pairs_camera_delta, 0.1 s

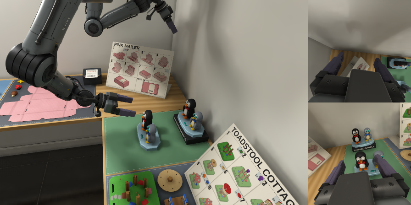R -106 19 924, 90 19 39, 22 59 -78, 94. L 107 -436 1172, 52 64 57, 15 59 -79, 94. Base. Camera 1514, 5 -81 -59

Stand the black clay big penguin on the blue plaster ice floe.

R: position x=-2 y=-2 z=-1 rotation rx=+0.1 ry=+0.1 rz=-0.2 | L: position x=+0 y=+0 z=+0
